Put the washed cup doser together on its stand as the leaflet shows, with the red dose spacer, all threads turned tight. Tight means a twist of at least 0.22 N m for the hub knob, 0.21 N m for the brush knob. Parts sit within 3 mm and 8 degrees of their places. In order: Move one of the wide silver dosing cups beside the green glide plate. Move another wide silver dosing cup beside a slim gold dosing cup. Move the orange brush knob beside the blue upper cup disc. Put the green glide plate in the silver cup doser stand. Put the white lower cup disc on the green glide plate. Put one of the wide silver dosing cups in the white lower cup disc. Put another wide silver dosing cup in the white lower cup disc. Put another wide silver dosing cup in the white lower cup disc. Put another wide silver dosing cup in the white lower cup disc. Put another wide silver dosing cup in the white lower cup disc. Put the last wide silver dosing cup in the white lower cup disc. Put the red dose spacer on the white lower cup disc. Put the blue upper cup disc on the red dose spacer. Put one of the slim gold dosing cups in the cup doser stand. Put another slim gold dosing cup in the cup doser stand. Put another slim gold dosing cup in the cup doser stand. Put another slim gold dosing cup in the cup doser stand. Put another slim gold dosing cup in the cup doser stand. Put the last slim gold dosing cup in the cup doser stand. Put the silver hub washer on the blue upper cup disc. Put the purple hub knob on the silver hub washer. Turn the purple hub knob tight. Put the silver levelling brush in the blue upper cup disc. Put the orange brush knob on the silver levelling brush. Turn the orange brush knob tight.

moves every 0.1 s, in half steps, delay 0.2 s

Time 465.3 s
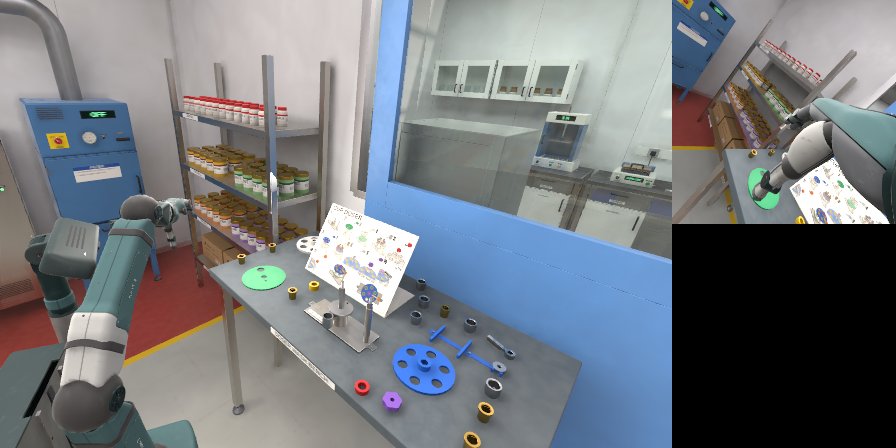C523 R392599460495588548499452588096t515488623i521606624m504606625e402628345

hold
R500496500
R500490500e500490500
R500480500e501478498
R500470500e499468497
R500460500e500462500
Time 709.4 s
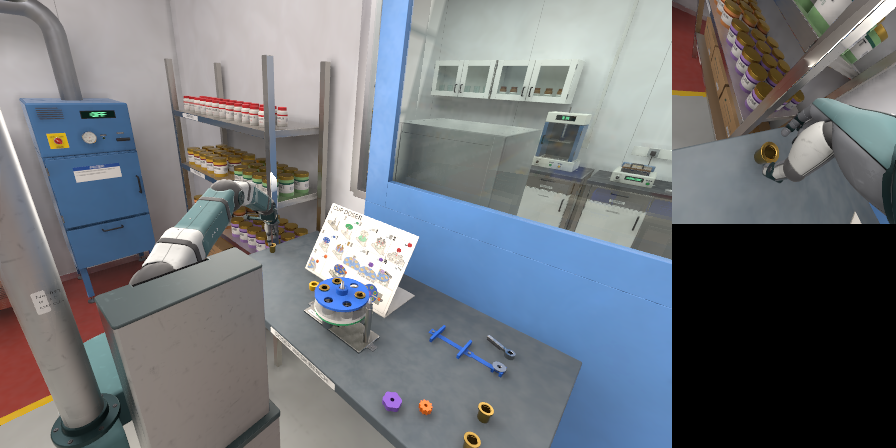C523 R434666577500600499512501599034t515513625i515580626m506544574e425577468

R498522499t500505500i500495500
R498526499t500504500i500494500
R500522500t500504500i500494500
R501512498t500504500i500493500
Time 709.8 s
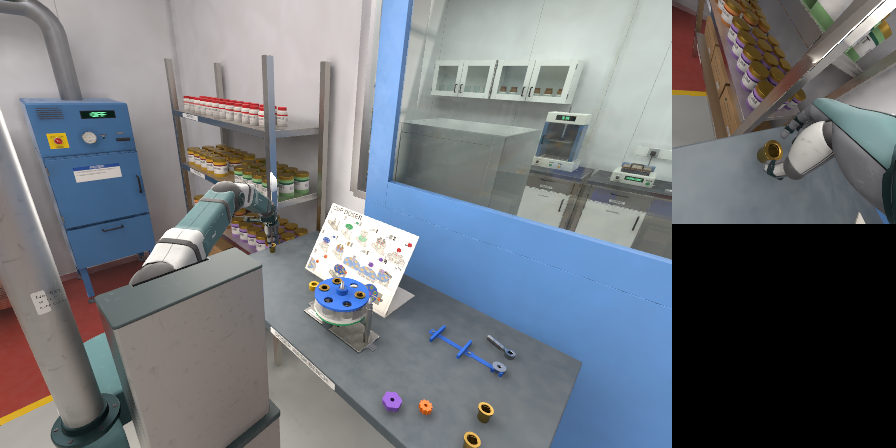C523 R433669577500600499512501599027t515518625i515575626m506544574e425578469

Rt500504500i500493500
R500500500t500505500i500493500
Rt500500499i500497499
Rt500505499i500494498
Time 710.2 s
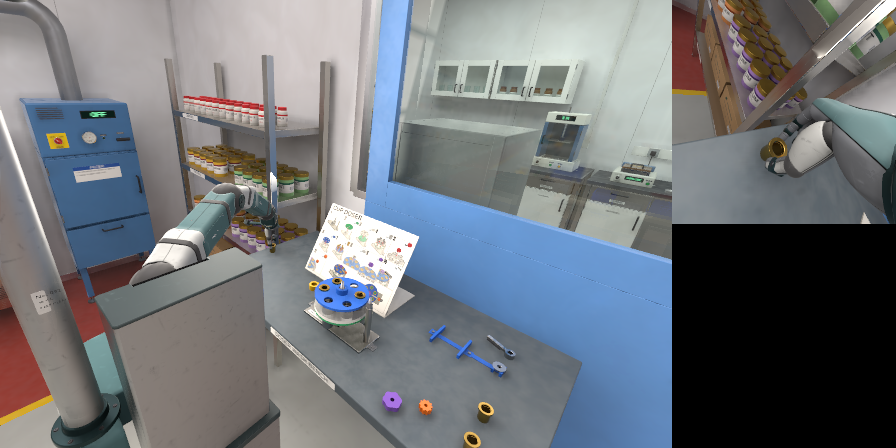C523 R434671577500600500512500599020t515522625i515569626m506544574e425580469

Rt500509498i501491497m500500497
R500496500t501512498i502489497
R500488500t501512498m500500497
R498470499i501490498m500500497
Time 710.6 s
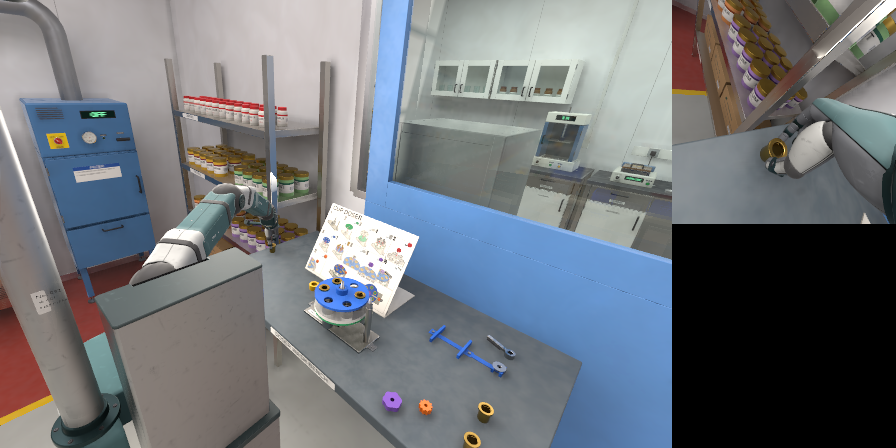C523 R434671577500600500512500599018t515522624i515566625m506544572e425580469

R494450495m500500497
R478426481500496500500m500500497
R459412465500494500500
R436414448500490500500m500500497
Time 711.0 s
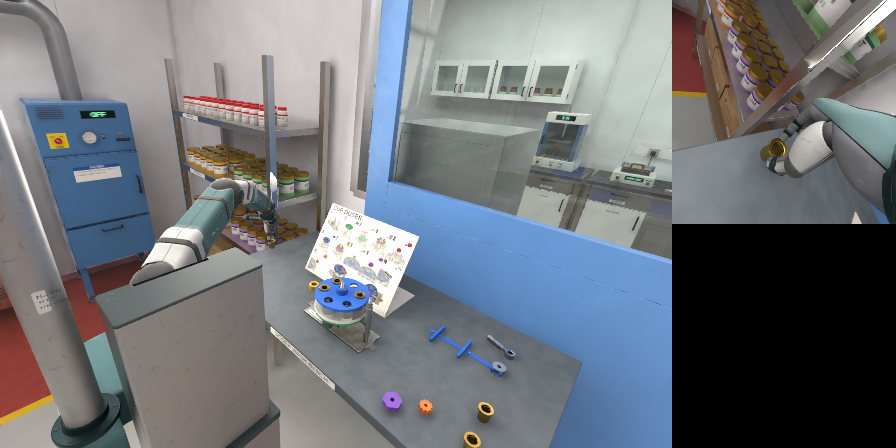C523 R432661576500600500511500599018t515522624i515566626m506544568e424572467

R420424435500488500500
R414430430500486500500m500500497
R413430428498486499500
R413432428497486501500m500501498
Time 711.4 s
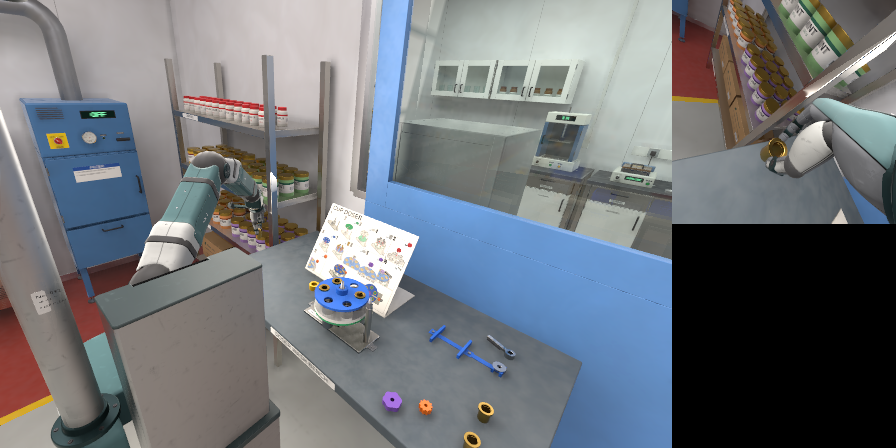C523 R417645563500600501503499600018t515522624i515566626m506544565e417551456

R412432429497486501500
R414436435497486501500
R422442441497486501500
R438454453498488499500
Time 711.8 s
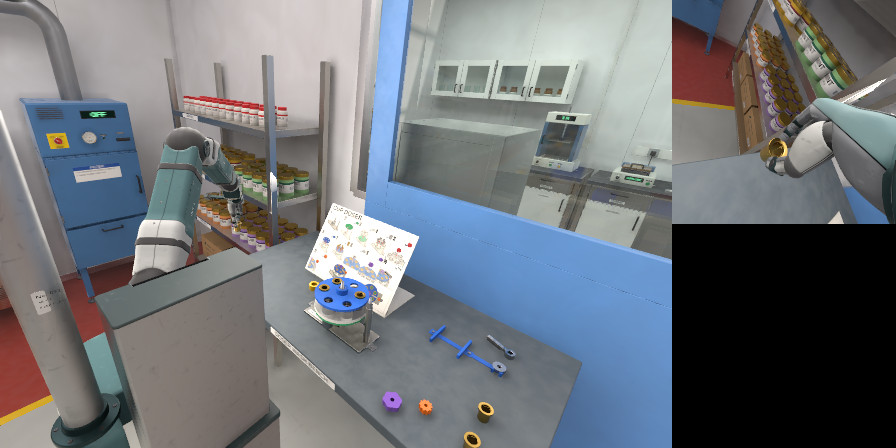C523 R399630549500600501492499600018t515522624i515566626m506545563e411536442

R456468466498492499500
R475484484
R489494495
R496498500500500500500
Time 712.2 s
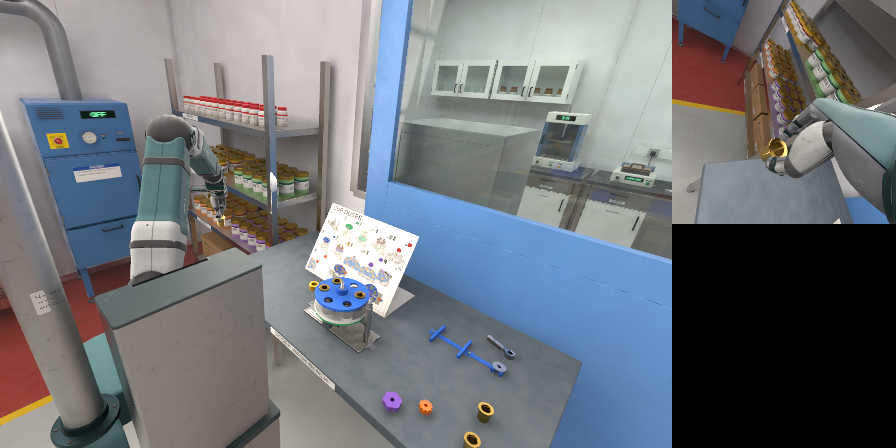C523 R390623541500600500486500599018t515522624i515566626m506545563e408531435

hold
R498500499
hold
hold
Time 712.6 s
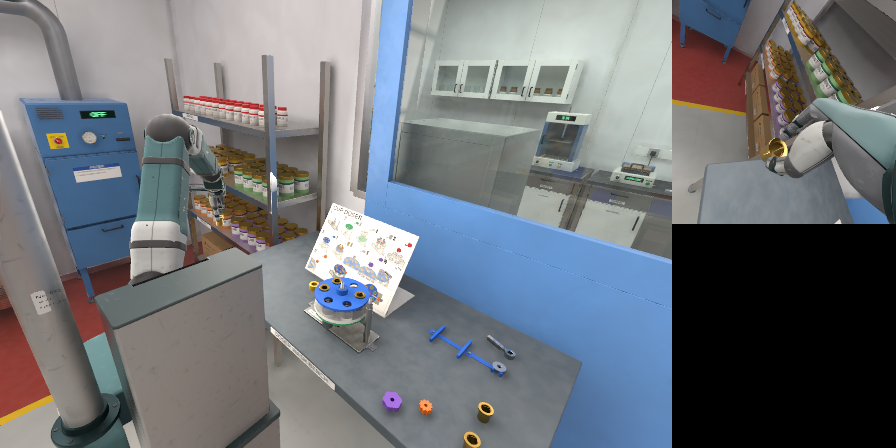C523 R389623541500600500486500599018t515522624i515566626m506545563e408531435

hold
R498500499
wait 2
R500500500500500500500
hold
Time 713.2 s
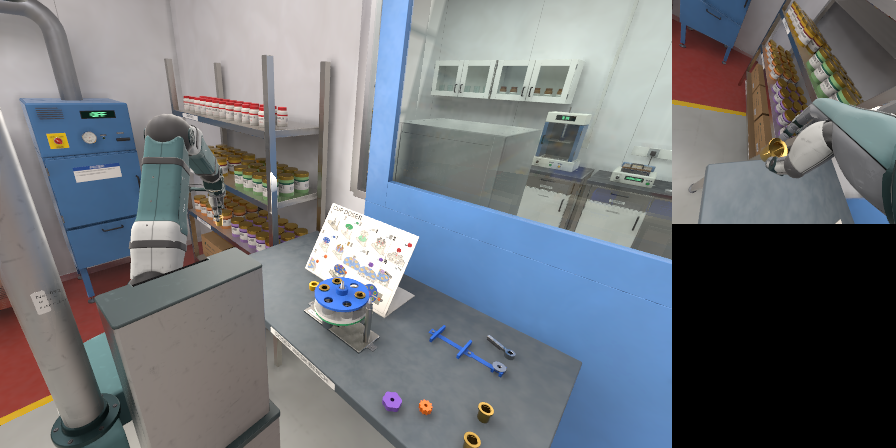C523 R389623541500600500486500599018t515522624i515566626m506545563e408531435

B498500498
B491500492
B480500483
B470500477
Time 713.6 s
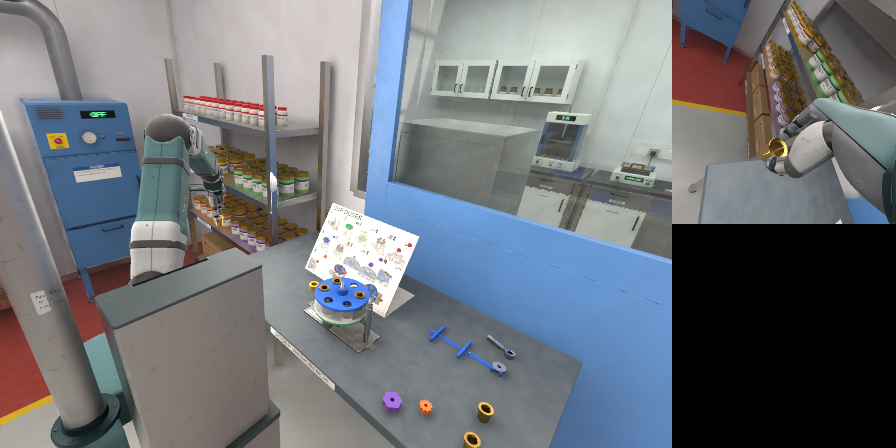C523 R390624541500600500486500599018t515522624i515566626m506545563e408531435

R504496495 B460501473
B452501465
R503498499 B445501457
B440502451
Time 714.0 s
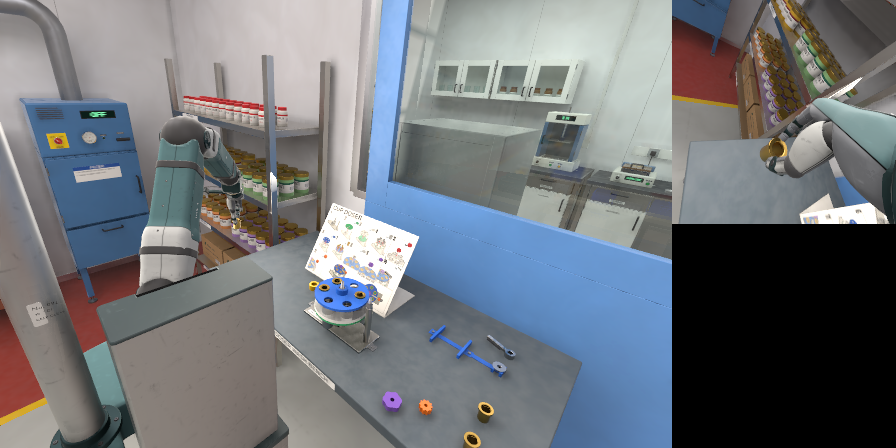C523 R412624535500600500495500600018t515522624i515566626m506545563e422531428

B435502445
R501498498 B432502442
B431503439
B432503438
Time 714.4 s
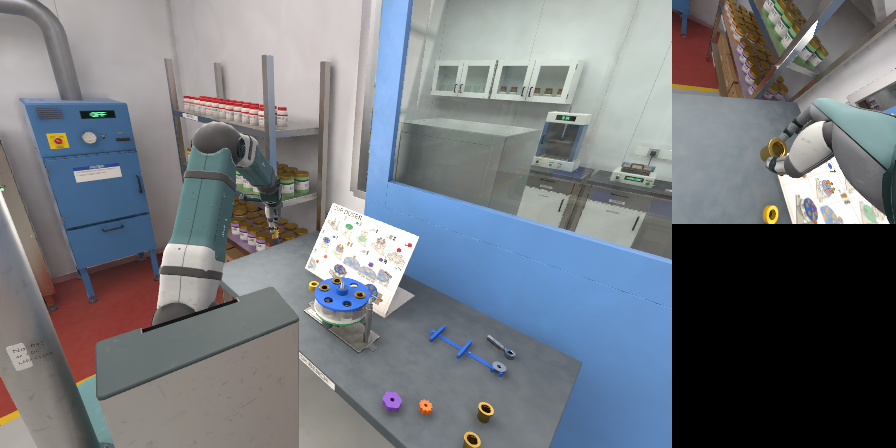C523 R459624514500600500512500599018t515522624i515566626m506545563e453531403

R500500500 B433503441
B437502445
B443502448
B450502453
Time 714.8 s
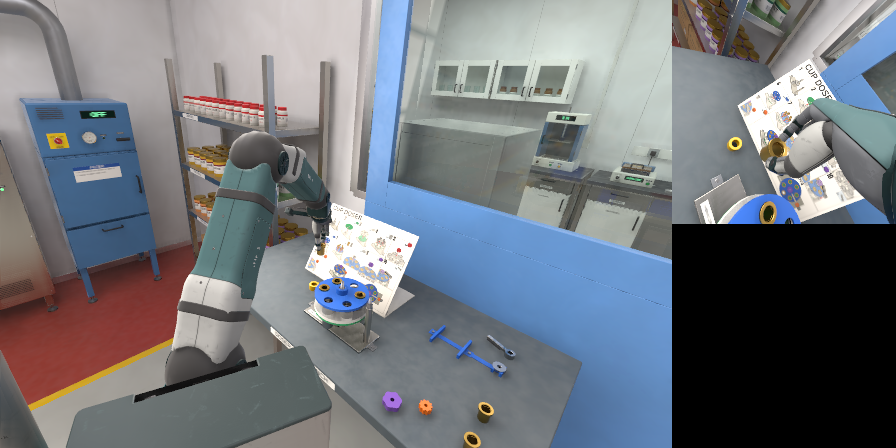C523 R503623484500600500529500596018t515522624i515566626m506545563e477531377

B457501460
R497500501 B466501470
B477500478
B487500487
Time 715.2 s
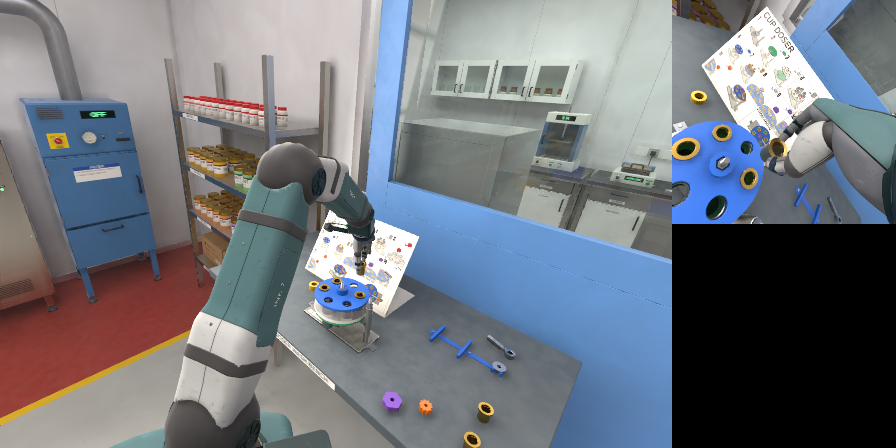C523 R528623461500600500540500591018t515522624i515566626m506545563e488531361

R497502505
hold
hold
hold
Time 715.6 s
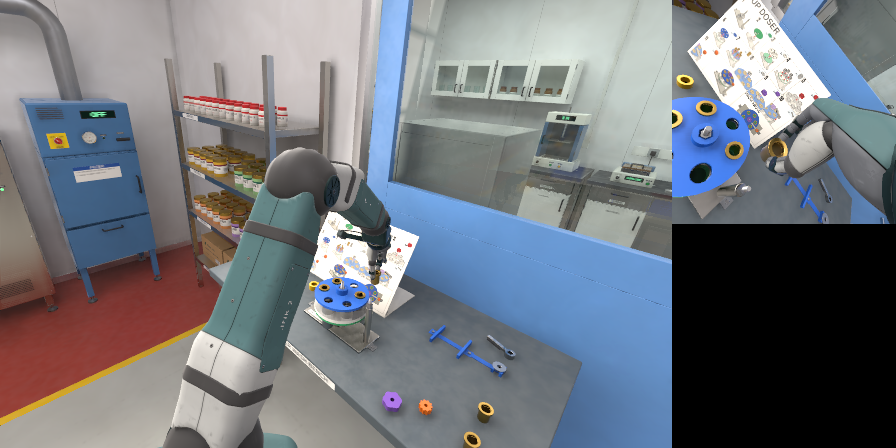C523 R535623453500600500544500590018t515522624i515566626m506545563e492531354

hold
hold
hold
R481502498500496500500
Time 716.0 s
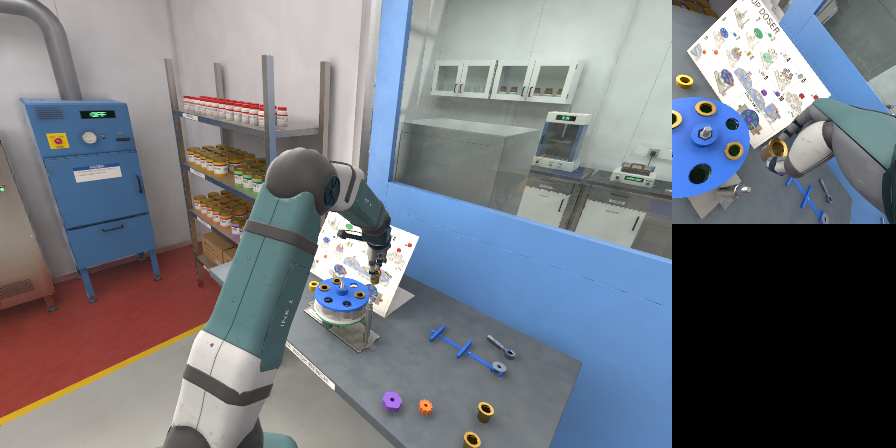C523 R536623452500600500544500590018t515522624i515566626m506545563e492531354

R458504495500494500500
R430504493500488500500
R410506493500484500500
R393510491500482500500
